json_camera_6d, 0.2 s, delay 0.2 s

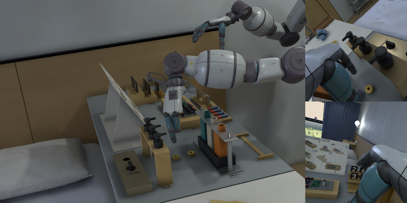R 285 -296 1983, -30 95 -4, -95 -30 -7, 119, tips 21 -14 152, 30 130 154, 6 130 154. L 78 117 1430, 11 92 37, 5 -37 93, 30, tips 22 -23 153, 22 -93 154, 8 -54 92. Camera 737, -10 -93 -36
{"right": {"position": [0.285, -0.296, 1.983], "rotation": [0.078, -0.017, -0.997, -0.951, -0.300, -0.069], "gripper": 0.119, "thumb": [0.021, -0.014, 0.152], "index": [0.030, 0.130, 0.154], "middle": [0.006, 0.130, 0.154]}, "left": {"position": [0.078, 0.117, 1.430], "rotation": [-0.992, 0.083, 0.091, 0.054, -0.374, 0.926], "gripper": 0.030, "thumb": [0.022, -0.023, 0.153], "index": [0.022, -0.093, 0.154], "middle": [0.008, -0.054, 0.092]}}

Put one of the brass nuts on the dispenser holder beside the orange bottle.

{"right": {"position": [0.286, -0.295, 1.983], "rotation": [0.078, -0.018, -0.997, -0.952, -0.300, -0.069], "gripper": 0.119, "thumb": [0.021, -0.014, 0.152], "index": [0.030, 0.130, 0.154], "middle": [0.006, 0.130, 0.155]}, "left": {"position": [0.084, 0.174, 1.451], "rotation": [-0.993, 0.086, 0.083, 0.046, -0.364, 0.930], "gripper": 0.026, "thumb": [0.022, -0.026, 0.153], "index": [0.022, -0.090, 0.155], "middle": [0.008, -0.055, 0.093]}}
